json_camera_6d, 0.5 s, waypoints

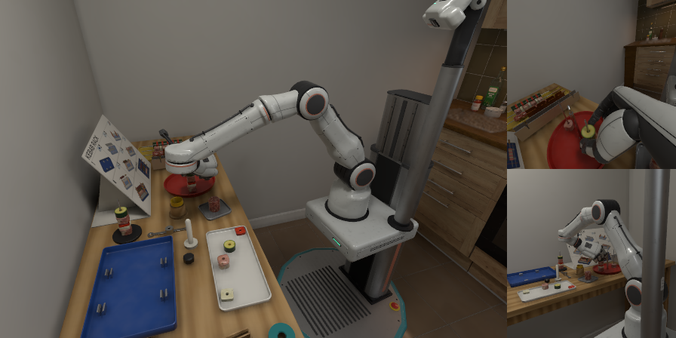R -245 6 1077, -48 39 79, 72 -34 60, 18, tips 21 39 177, 21 93 178, 10 64 89, -14 61 80, -31 59 72. Base. Camera 1481, 0 -87 -48
{"arm": {"position": [-0.245, 0.006, 1.077], "rotation": [-0.501, -0.857, 0.119, 0.721, -0.338, 0.605], "gripper": 0.018, "thumb": [0.021, 0.039, 0.177], "index": [0.021, 0.093, 0.178], "middle": [0.010, 0.064, 0.089], "ring": [-0.014, 0.061, 0.080], "little": [-0.031, 0.059, 0.072]}, "base": [0.000, 0.000, 0.000]}

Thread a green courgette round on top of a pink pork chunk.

{"arm": {"position": [-0.245, 0.006, 1.078], "rotation": [-0.502, -0.857, 0.119, 0.721, -0.338, 0.605], "gripper": 0.025, "thumb": [0.022, 0.035, 0.177], "index": [0.021, 0.097, 0.178], "middle": [0.010, 0.064, 0.092], "ring": [-0.014, 0.060, 0.081], "little": [-0.030, 0.058, 0.074]}, "base": [0.000, 0.000, 0.000]}
